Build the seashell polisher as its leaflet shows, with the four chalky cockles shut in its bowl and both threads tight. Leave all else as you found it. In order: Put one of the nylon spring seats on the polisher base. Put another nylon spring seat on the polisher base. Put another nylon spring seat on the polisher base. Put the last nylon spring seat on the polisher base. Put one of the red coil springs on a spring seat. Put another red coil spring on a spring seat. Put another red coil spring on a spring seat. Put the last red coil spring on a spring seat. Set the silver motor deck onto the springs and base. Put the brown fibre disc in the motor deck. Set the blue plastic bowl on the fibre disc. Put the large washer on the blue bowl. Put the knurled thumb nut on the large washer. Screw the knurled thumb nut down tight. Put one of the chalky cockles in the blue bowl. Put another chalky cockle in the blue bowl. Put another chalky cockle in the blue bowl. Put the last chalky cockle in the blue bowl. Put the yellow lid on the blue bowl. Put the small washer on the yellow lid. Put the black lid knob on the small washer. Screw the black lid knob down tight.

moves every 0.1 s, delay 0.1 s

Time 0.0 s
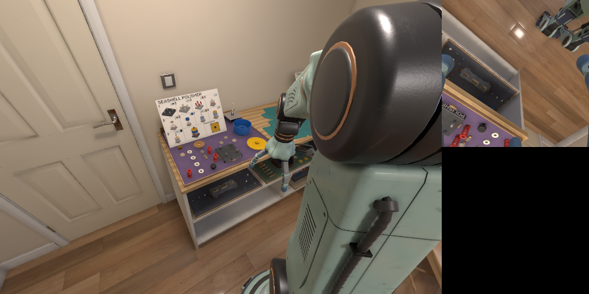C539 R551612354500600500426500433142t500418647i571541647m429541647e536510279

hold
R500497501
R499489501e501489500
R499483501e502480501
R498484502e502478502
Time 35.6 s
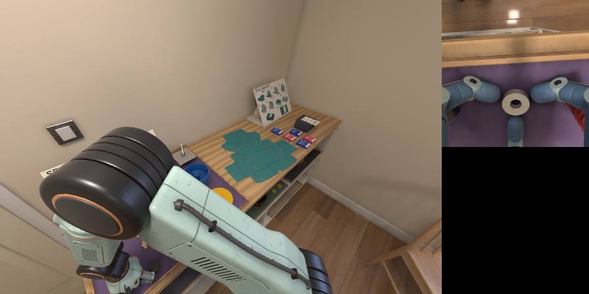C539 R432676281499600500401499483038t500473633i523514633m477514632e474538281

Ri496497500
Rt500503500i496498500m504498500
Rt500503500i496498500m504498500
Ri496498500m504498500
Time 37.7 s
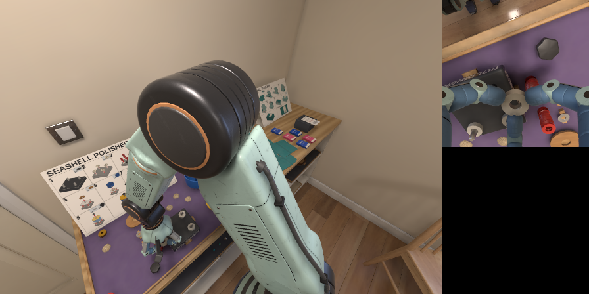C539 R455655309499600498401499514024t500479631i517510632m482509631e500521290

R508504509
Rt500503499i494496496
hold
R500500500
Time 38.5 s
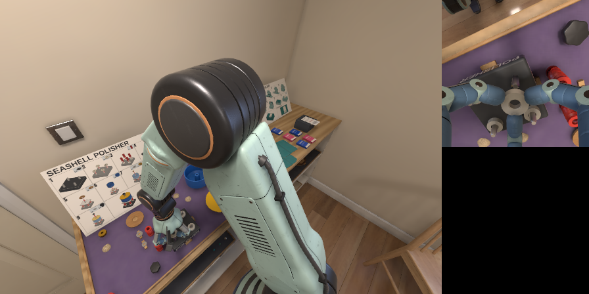C539 R459658314500600499402500517024t500479632i518509632m483509631e501522293

R500513499
R500510500
R500509500
R500510500
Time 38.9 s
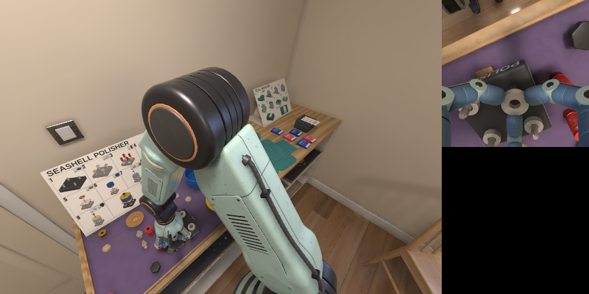C539 R459663314500600499402500517024t500479632i518509632m483509631e497525296

R500512500
R500512500
R500511500
R500508500
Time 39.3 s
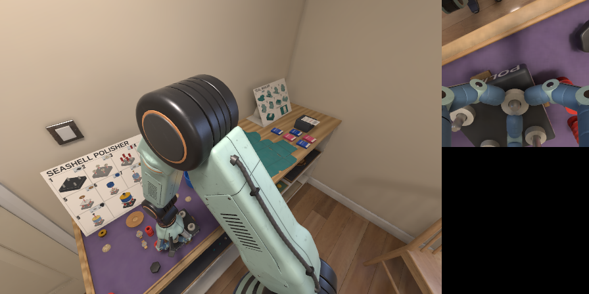C539 R459668314500600499402500517024t500479632i518509632m483509631e493528298

R500505500
hold
hold
hold
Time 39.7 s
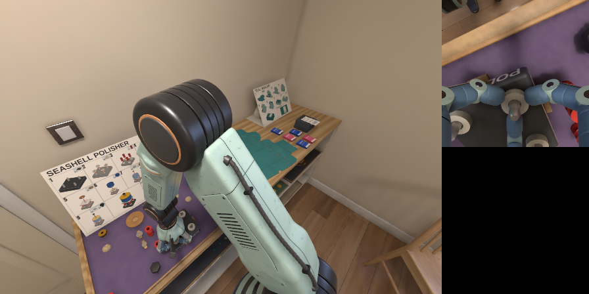C539 R459671314500600499402500517024t500479632i518509632m483509631e492529299

Rt500502499i497498498m503499499
Rt500500499i499500500m501500500
Rt500498500i502501500m498501500
Rt500496500i503502500m497502500
R500500500
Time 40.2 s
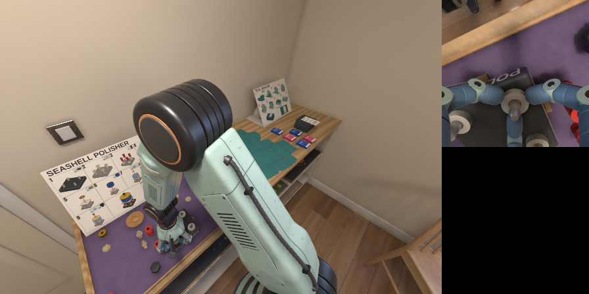C539 R459670314500600499402500517027t500477632i519510632m481510632e492529299

Rt500498500m498501500
hold
Ri501501500m499501500
R500499500
Rt500500501m499501501
R500495500i501501501m499501501
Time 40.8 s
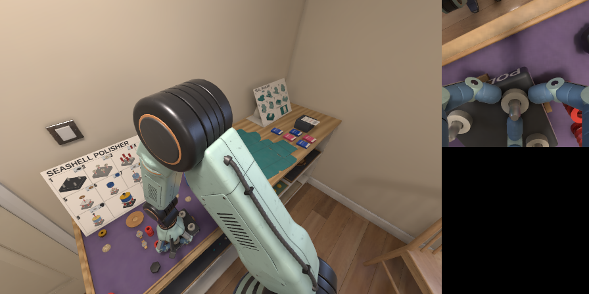C539 R459670314500600499402500517033t500475632i521511632m479511632e492529298

R500487500500501500500
R497477499500502500500
R491467497500504500500
R482469494500506500500
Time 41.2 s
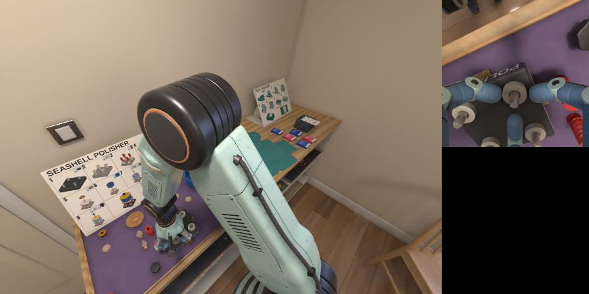C539 R459666314500600499402500518034t500475633i522512633m478512633e496526296

R472481491500507500500
R469497491500506500500
R474509492500504500500
R484511495500503500500
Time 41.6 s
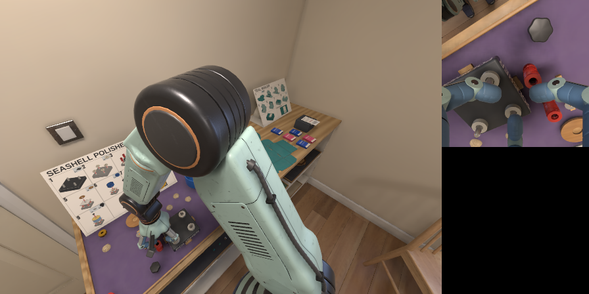C539 R448656310500600500404500528034t500475633i522512633m478512633e496524291

R493505498
hold
hold
hold
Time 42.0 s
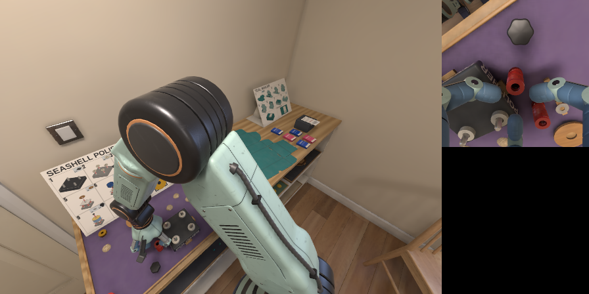C539 R444659309500600500405500530034t500475633i522512633m478512633e492526292

R501512499
R501522498500499500500
R500524499
R500518500
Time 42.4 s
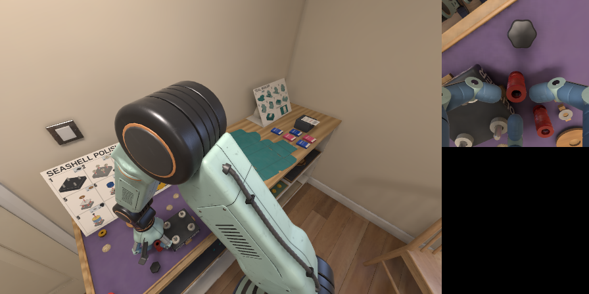C539 R444662308500600500405500530034t500475633i522512633m478512633e489529293

R501511500
hold
hold
hold
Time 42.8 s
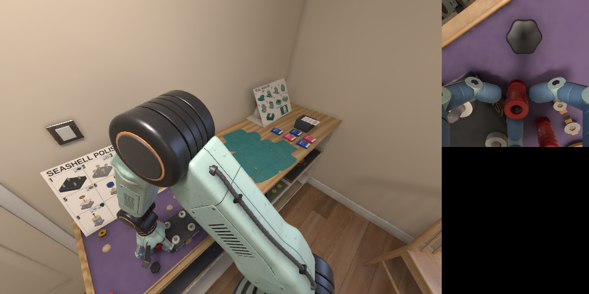C539 R444669308500600500404500529034t500475633i522512633m478512633e486532294

Rt500505500i495498500m504498500
hold
Rt500505500i495498500m505498500
Rt500504500i495497500m504498500
Ri495497500m504498500
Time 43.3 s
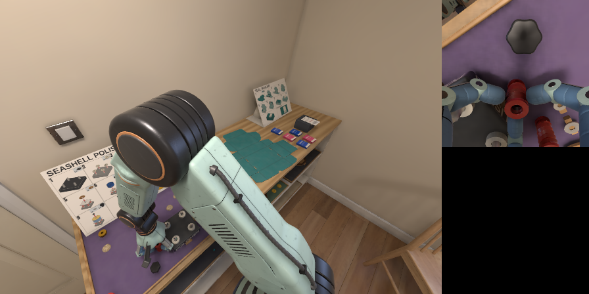C539 R444669308500600500404500529026t500479633i518511633m482511633e486532294

Rt500503500i495497500m504497500
Rt500499499i498499499m501499499
Rt500502498i496498497m504498497
Rt500504497i494496495m507497495
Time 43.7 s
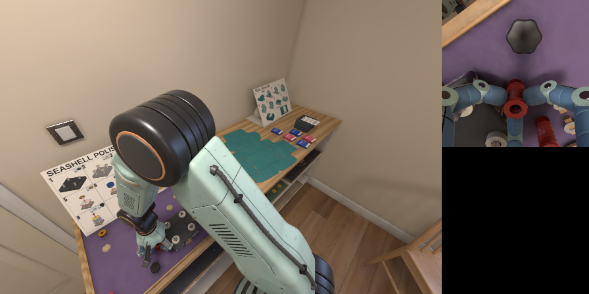C539 R444669308500600500404500529021t500481633i515509634m484509633e486532294

Rt500505497i493496495m508497495
R499497500
R500491500
R502481503m506497496
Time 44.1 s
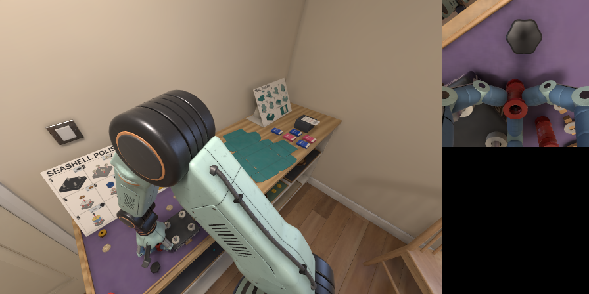C539 R444669308500600500404500529019t500482632i515508633m485508632e486531294

R505469509
R512463521
R520465537
R526473548500500500500
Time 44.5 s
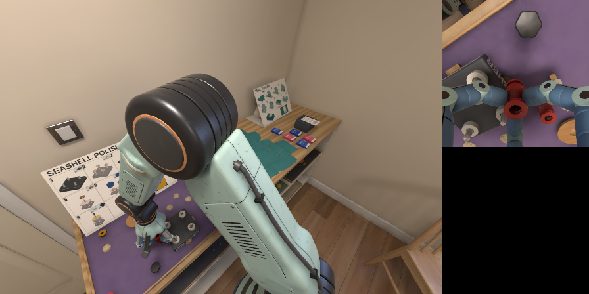C539 R446658311500600500404500529019t500482632i515508633m485508632e495525293

R528483552
R526492546
R518501533
R510505520
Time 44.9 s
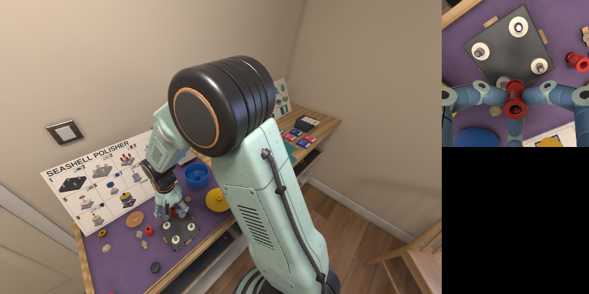C539 R458648334499600499404499529019t500482632i515508633m485508632e505522298

R504503508
hold
hold
hold
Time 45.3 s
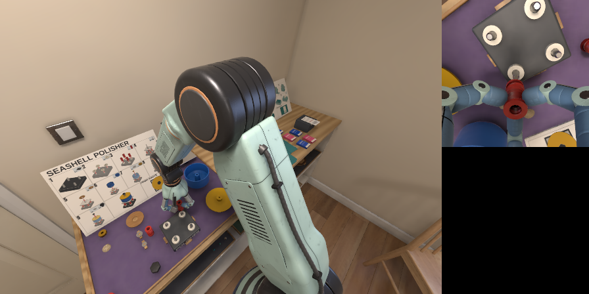C539 R461649339499600500404499529019t500482632i515508633m485508632e505523301

hold
R499507500
R498513501
R499513501
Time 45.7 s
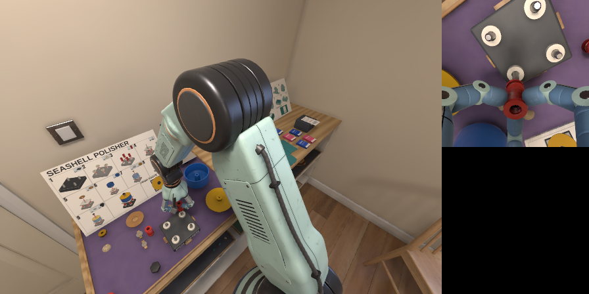C539 R460651339500600500404500529019t500482632i515508633m485508632e504524302

R499512500
R500511500
R500510500
R500511500
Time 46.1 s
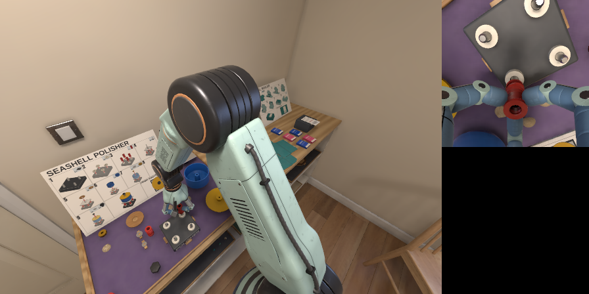C539 R460656339500600500404500529019t500482632i515508633m485508632e501526304

R500511500
R500508500
R500505500
R500502500
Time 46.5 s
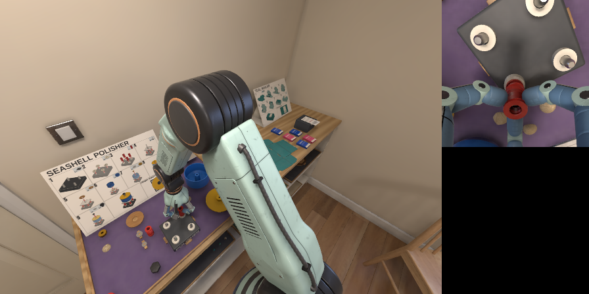C539 R460661339500600500404500529019t500482632i515508633m484508632e499528306

Ri492496495
R500500500
hold
Rt500502499i494497497m505498498
Rt500501500i498499499m502499499
Rt500499500i501500500m499501500
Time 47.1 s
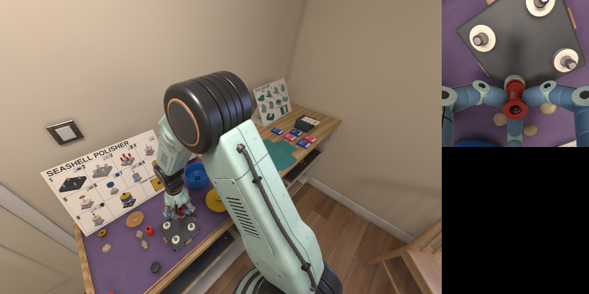C539 R460661339500600500404500529019t500482632i515508632m484508632e499529306

Rt500497500i503502500m497502500
Rt500495500i504503500m496503500
Rt500493501i507504500m494504500
Rt500496500i505503500m496503500
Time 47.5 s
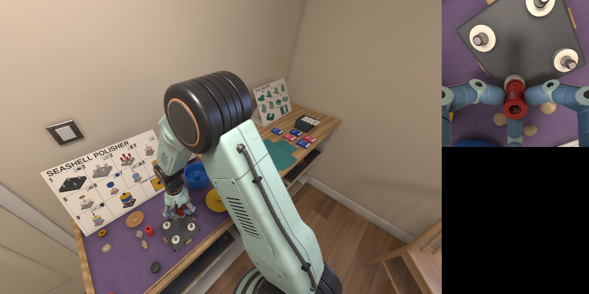C539 R460661339500600500404500529025t500479632i517510633m482510632e499529306

Rt500498500
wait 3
R500499500
R500497500
R500490500
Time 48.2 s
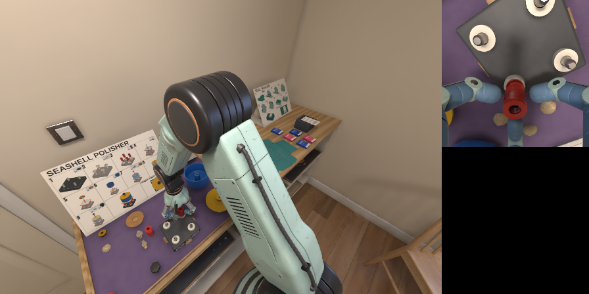C539 R460661339500600500404500529035t500474632i522513633m478513632e499529306

R499481499
R493473496500501500500
R483470491500502500500
R467479481500503500500
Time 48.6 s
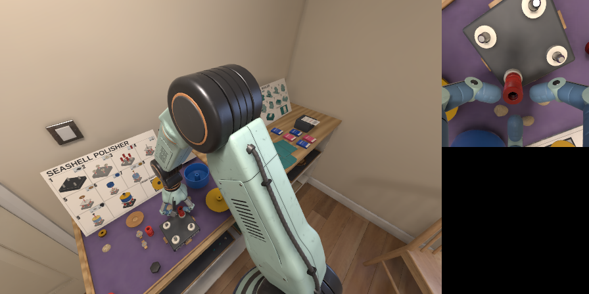C539 R459655339499600500404499530035t500474632i522513633m478513632e502525302

R454493473500504500500
R449510471500504499500
R450522472500504500500
R464527480499503501500
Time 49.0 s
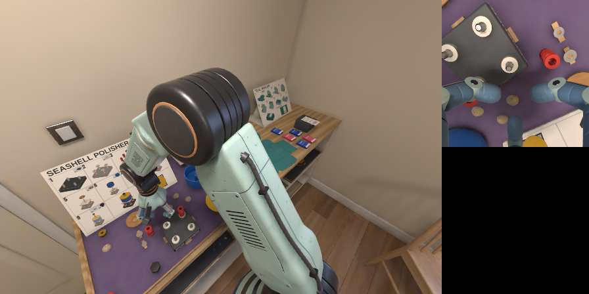C539 R441649328500600501406500535035t500474632i522513633m478513632e495527297

R481525489499502501500
R493515496
hold
R500500499
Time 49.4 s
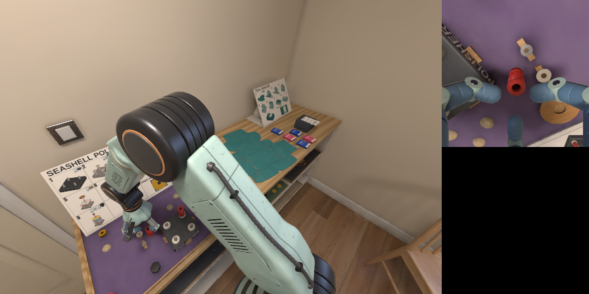C539 R431659322500600500408500538035t500474632i522513633m478513632e485534298

hold
hold
hold
R500511501
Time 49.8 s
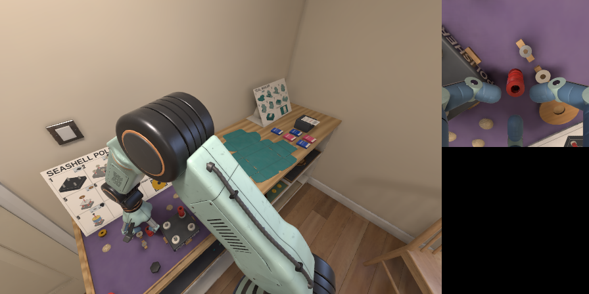C539 R431659321500600500408500538035t500474632i522513633m478513632e485534298

R500521501
R500522500
R500518500
R500510500
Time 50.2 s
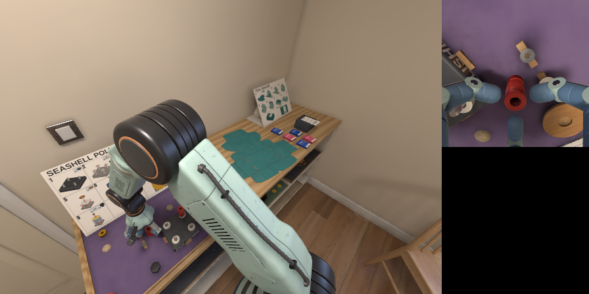C539 R431667322500600500408500538035t500474632i522513633m478513632e482537299

R500503500
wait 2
Rt500506500i495498500m504498500
hold
Rt500506500
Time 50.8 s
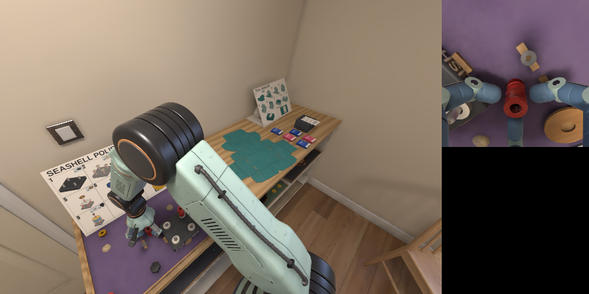C539 R430668322499600500408500538034t500475632i522512633m478512632e481539300

Ri496497500m504498500
Rt500502500i496497500m504498500
Rt500503500i496497500m504498500
Rt500499500i500500499m501499500
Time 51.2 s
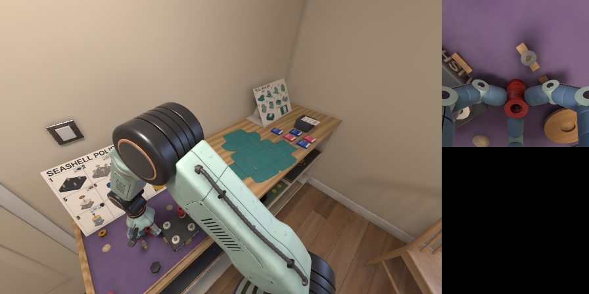C539 R431668322499600500408500538023t500481633i517510633m483510632e481539300

Rt500500499i497499498m502499499
Rt500502498i494497496m505497497
Rt500505497i492496495m507496495
hold
